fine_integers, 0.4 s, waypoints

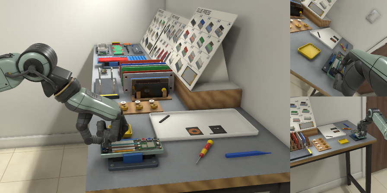R 459 -171 49, 5 -2 -100, 92 -39 5, 3, tips 22 40 128, 24 71 130, 8 54 78, -14 51 69. Base. Camera 201 -787 425, 49 80 -35, 85 -52 0
45901,-17122,4851,25844,17135,440,329,2228,4012,12810,2412,7137,12998,817,5364,7802,-1363,5064,6915,0,0,0

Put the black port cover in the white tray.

60701,-13195,5706,25990,17056,377,25,2223,4290,12697,2406,6924,12882,819,5374,7804,-1361,5050,6887,12,0,-1
